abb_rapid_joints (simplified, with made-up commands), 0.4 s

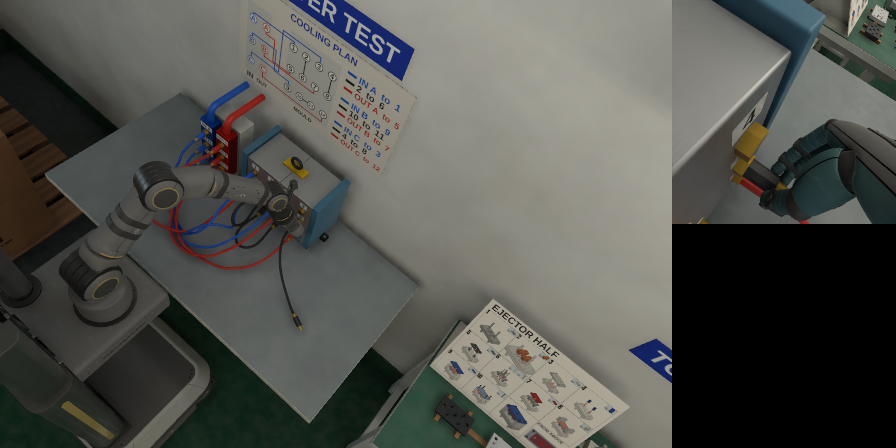R joints 4 41 -22 86 3 36 79, 560 -195 121, 29 33 -90, -3 -93 -36, 15, tips 12 25 105, 16 54 106, 4 51 107. Torso joints 576. Base. Camera -92 -570 1392, 50 19 -84, 61 -77 19
MoveAbsJ [3.8,41.4,-21.8,86.5,3.2,36.4,79.0], v10, fine, tool0;
g_MoveTo 14.6;
Set_thumb [11.5,25.4,105.1];
Set_index [16.3,54.1,106.3];
Set_middle [4.0,51.1,106.7];
Set_torso [576.2];
Set_base [0.0,0.0,0.0];

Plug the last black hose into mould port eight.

MoveAbsJ [3.8,41.3,-21.8,86.6,3.2,36.4,79.0], v10, fine, tool0;
g_MoveTo 26.3;
Set_thumb [12.4,20.0,104.0];
Set_index [17.3,57.6,105.1];
Set_middle [4.0,58.1,105.7];
Set_base [0.1,0.2,0.0];
